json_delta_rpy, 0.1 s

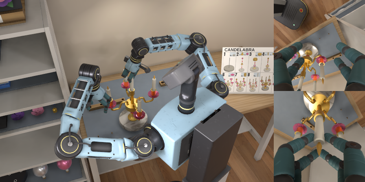R 466 -28 342, 30 13 -95, -38 92 1, 14, tips 19 -15 130, 19 15 131, -19 6 127, -19 -6 127. L 383 221 359, 6 -9 -99, 81 58 0, 65, tips 18 40 131, 19 -41 131, -19 -40 131, -19 40 131. Base. Camera -432 656 1285, 57 -47 -68, -65 -76 -3

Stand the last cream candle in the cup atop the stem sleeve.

{"right": {"position": {"x": 0.1, "y": -0.1, "z": -2.4}, "grip": 0.00}, "left": {"grip": 0.59}}
